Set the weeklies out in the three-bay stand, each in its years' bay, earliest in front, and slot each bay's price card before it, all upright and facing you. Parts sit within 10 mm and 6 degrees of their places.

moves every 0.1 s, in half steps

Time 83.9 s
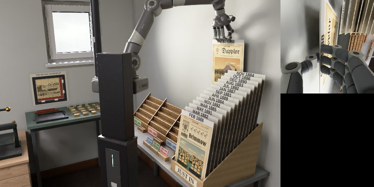C513 R637515657527595513415530457000t500474676i530494665m500494665r470494665e524458668

R443504610501498503500
R444504608500500504500
R440504606499500506500
R436506606496500507500
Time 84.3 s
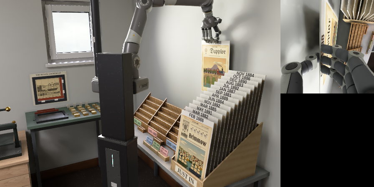C513 R624516681524596512414527457000t500474676i530494665m500494665r470494665e510453671

R429508601496500509500e457488496
R423510596495498511500
R421510590496498512500
R418512593496500512500
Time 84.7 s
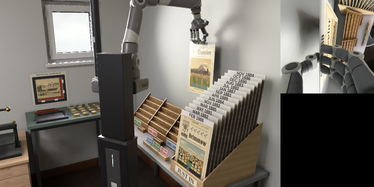C513 R609518699518598509413520456000t500474676i530494665m500494665r470494665e500450670

R416512592496500509500
R417514590496500507500
R418524589497500505500
R421534586498500504500
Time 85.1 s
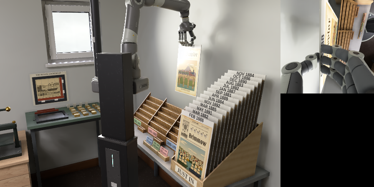C513 R588523722514599505412515455000t500474676i530494665m500494665r470494665e494449669

R423544587495500502500
R428548582491500500500
R435554572491498500500
R447556556493500501500
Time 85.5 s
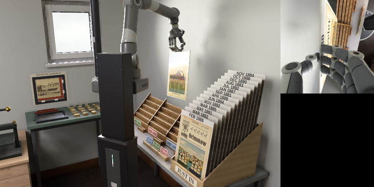C513 R573535739513599499412512454000t500474676i530494665m500494665r470494665e491450674

R467550535e485510539
R486538515499500502500e485508530
R494520504
hold
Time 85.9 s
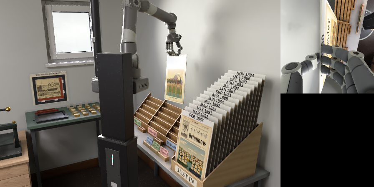C513 R570542742513599498412510455000t500474676i530494665m500494665r470494665e488452681

R501498498
hold
R497502501
R496518498e494504508
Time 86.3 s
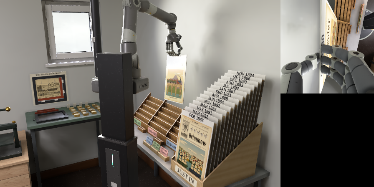C513 R569543742513599498412510455000t500474676i530494665m500494665r470493665e488452681

R493536496e487506516
R493542496e489506517
R492538498e490506515
R492524503499500497500e484506514
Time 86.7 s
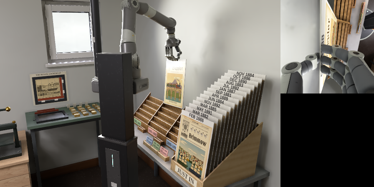C513 R568551742513599498412510455000t500474676i530494665m500494665r470494665e486453684

R488510510502500496500e479504514
R489506513502498496500e478504513
R492508512503498495500e480506513
R499514506503500495500e486506511
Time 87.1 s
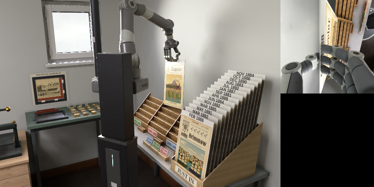C513 R566554744516599499412514454000t500474676i530493665m500493665r470494665e481454687

R504520500503500495500e490506511
R508524497504500497500e490506515
R507526495505500498500e488508519
R506528492e488510519
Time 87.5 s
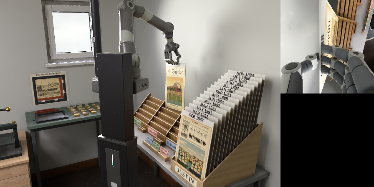C513 R568560744518598502413517454000t500474676i530493665m500493665r470494665e479456691

R504528487504500500500e491510518
R505530485505500503500e493512519
R505532485e496514522
R507532486504500502500e498516526
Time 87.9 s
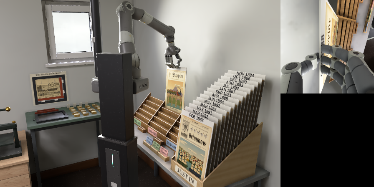C513 R569567741516599504412517455000t500474676i530493665m500493665r470493665e477459696

R507530486503500504500e500514527
R507530486503500504500
R508528488503500504500
R508526488
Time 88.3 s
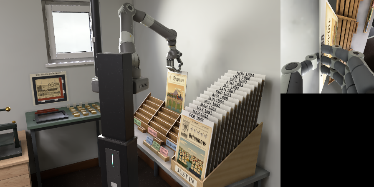C513 R571574738513599506412515455000t500474676i530493665m500493665r470493665e479461700

R505524489501500503500
R503514495
hold
hold
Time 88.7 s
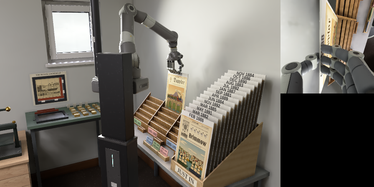C513 R571576737512599506412514455000t500474676i530493665m500493665r470493665e481462701

Rt500504498i500507506m500507506r500507506
Rt500482500i500509507m500509507r500509507
Rt500483499i500512507m500512507r500512507
Rt500482499i500511507m500511507r500512507
Rt500491500i500504503m500504503r500504503
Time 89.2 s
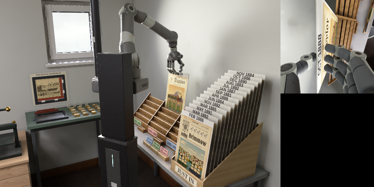C513 R571576737513599506412514455022t500459675i530504672m500504672r470504672e481462701

Rt500500501i500498500m500498500r500498500
Rt500504501
hold
Rt500503500r500498499
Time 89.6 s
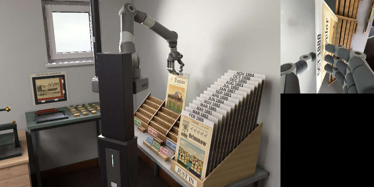C513 R571576737513599506412514455020t500459676i530503673m500503673r470503673e481462701

Rt500502500
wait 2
R503484499
R504464500
R509448496
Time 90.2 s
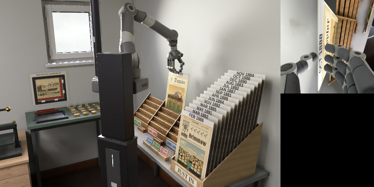C513 R572574737513599506412514455019t500461676i530503672m500503672r470502672e480461700

R515438483499500502500
R529430459
R546428436
R557432417499500502500
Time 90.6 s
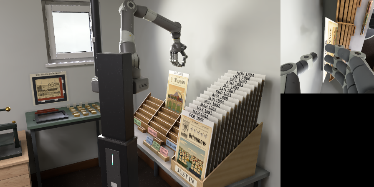C513 R576560731512599506412514455018t500461676i530503672m500503672r470502672e482456692

R563442409498500504500
R567456406
R569466402
R569472398
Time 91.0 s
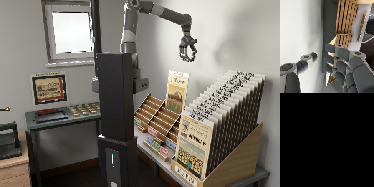C513 R592547708510599505412512455018t500461676i530503672m500502672r470502672e491454685

R569478398499502502500
R571482399
R572482400
R571480399
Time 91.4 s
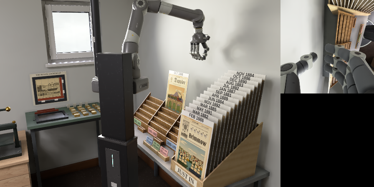C513 R608542685509599505411511455018t500461676i530503672m500502672r470502672e505456684

R570480396
R570484396498500499500
R571486399
R571486399
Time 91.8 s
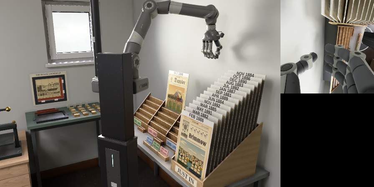C513 R622539665509600505411510455018t500461676i530503672m500502672r470502672e522461682

R570486396500500500500
R569488394
R569494394
R568506395
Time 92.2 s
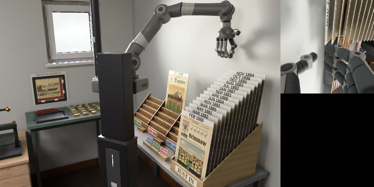C513 R639536639508600505411509455018t500461676i530502672m500502672r470502672e542470672

R565520396
R559538400
R551552407498500499500
R533562429
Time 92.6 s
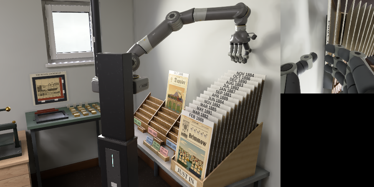C513 R651542620507600504411509455018t500461676i530502672m500502672r470502672e558483657

R518564455
R505556480
R497544496
R495534502
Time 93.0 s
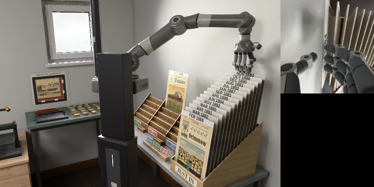C513 R654556611508600504411509455018t500461676i530502672m500502672r470502672e562488655

R497526501
R500514500
hold
hold
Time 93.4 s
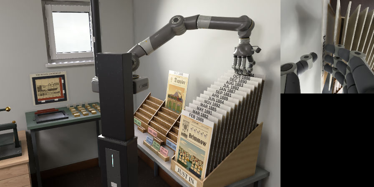C513 R654560611508600504411509455018t500461676i530502672m500502672r470502672e562488656

R497498501
hold
Rt500512500i500492494m500492494r500493494
Rt500521498i500485491m500485491r500485491
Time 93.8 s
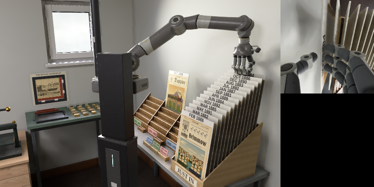C513 R654560611508600504411509455018t500461676i530502672m500502672r470502672e562488656

Rt500525494i500485491m500486491r500486491
Rt500525493i500486490m500486490r500486490
Rt500527490i500486490m500486490r500486490
Rt500527489
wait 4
R504480502
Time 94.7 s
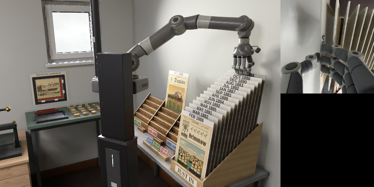C513 R654560611508600504411509455000t500474676i530494667m500494667r470494667e562488656

R505458503501500498500
R505440503
R504430504502500496500
R506420505
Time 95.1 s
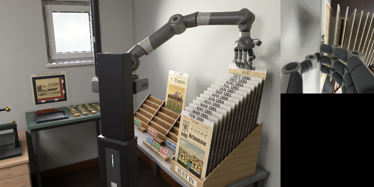C513 R655551611509600504411510455000t500473676i530494667m500493667r470493667e561486654

R506416505504500497500
R499426515504500497500
R489438530502500496500
R474444561502500496500
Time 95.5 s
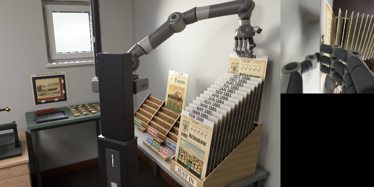C513 R656534614511599506411513455000t500473676i530493666m500493667r470493667e559482652

R459444587502500496500
R448448604
R446454609501500498500
R446462609
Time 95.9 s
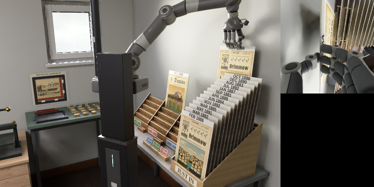C513 R647523633514599507412516455000t500473676i530493667m500493667r470493666e544470666

R445468611
R443478615
R442488616
R440498615
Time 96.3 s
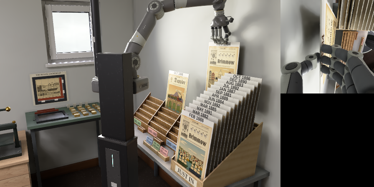C513 R633517661515599507412517456000t500473676i530493667m500493667r470493666e526461676

R440504615
R441506614
R443504615
R442502616
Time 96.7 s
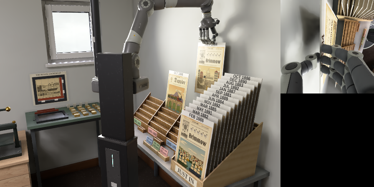C513 R621518684515599507412516456000t500473676i530493667m500493667r470493666e511456682

R441500614
R441498614501500503500
R441496614500500504500
R441498614
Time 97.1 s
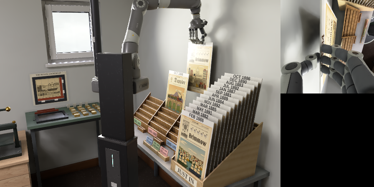C513 R606518712514599507412515456000t500473676i530493667m500493667r470493666e501456686

R440498615
R440498615499500502500
R441500614
R443504615
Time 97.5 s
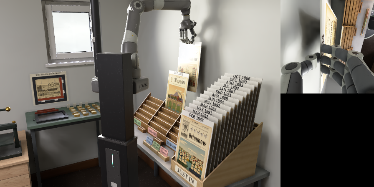C513 R593518738513599506411514456000t500473676i530493667m500493667r470493666e495458694

R443502615
R445500615503498499500
R445500615504498497500
R445500615504500496500
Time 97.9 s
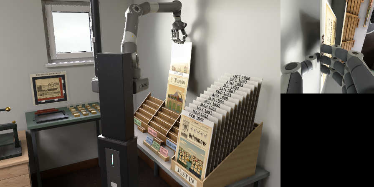C513 R581518763514599506412515455000t500473676i530493667m500493667r470493666e491464703

R445502615504500496500
R441506614503500495500
R437510612
R431518606504500497500
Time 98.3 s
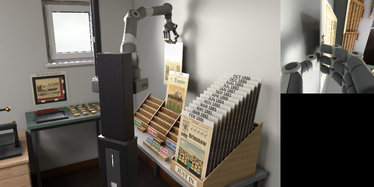C513 R569519786517598508412518456000t500473676i530493667m500493667r470493666e488473715

R428528596502500496500
R416542579496498498500
R408556559493498501500e454550542
R415566531490500502500e437554540
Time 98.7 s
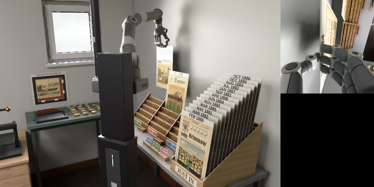C513 R549529807518598505413518455000t500473676i530493667m500493667r470493666e482483724

R428568509489500504500e436548530
R454552493492500507500e460530518
R477534488496502509500
R494516490496502507500
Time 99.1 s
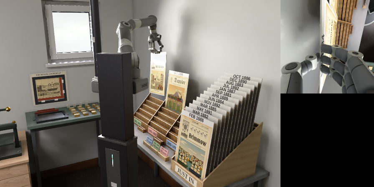C513 R538541807514599499412512455000t500473676i530493667m500493667r470493666e472490729

R497504496
hold
hold
hold
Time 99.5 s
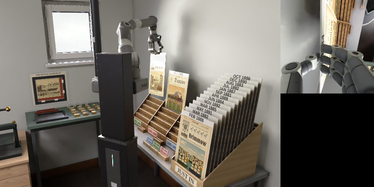C513 R537542807513599498411510455000t500473676i530493667m500493667r470493666e472490729

hold
R503498499
hold
R501498498
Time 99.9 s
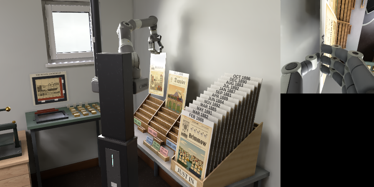C513 R537542807513599498411510455000t500473676i530493667m500493667r470493666e473490729

hold
hold
hold
R497518496e482510504
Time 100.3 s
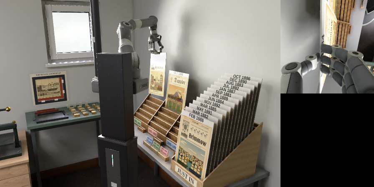C513 R538542807513599498411510455000t500473676i530493667m500493667r470493666e473490729

R494538495e468524511
R491544496e465532512
R492540498e470532512
R491524504501500498500e478524509
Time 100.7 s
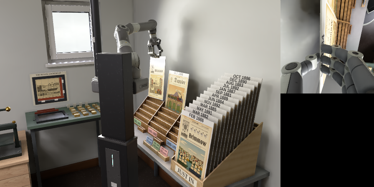C513 R536551806513599498411510455000t500473676i530493667m500493667r470493666e466496731

R490508511502500496500e485512504
R490506511502498496500
R494508508503498495500
R500514504503500495500
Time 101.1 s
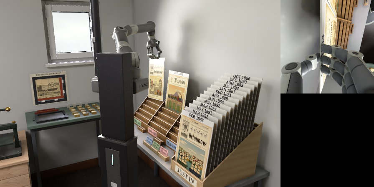C513 R534553808516599499412514454000t500473676i530493666m500493667r470493666e463499732

R505520503503500495500e483522507
R507524499504500497500e479532510
R507526495504500497500
R505528489505500498500
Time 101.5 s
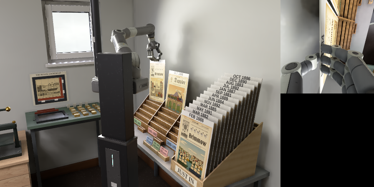C513 R536559808518598501413517454000t500473676i530493666m500493667r470493667e459504733

R505530485
R506530483504500502500
R507532486504500504500
R507532486
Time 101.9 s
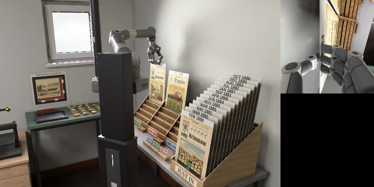C513 R537566805517599504412517455000t500473676i530493666m500493667r470493666e455505733

R507530486503500504500
R506528487
R508528488503500504500
R505528489
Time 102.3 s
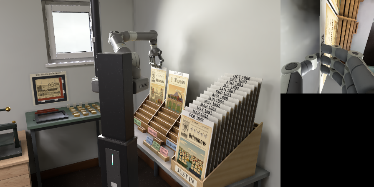C513 R538573802514599506412515455000t500473676i530493666m500493667r470493666e454506733

R505524489501500503500
R504512493
hold
R501502498
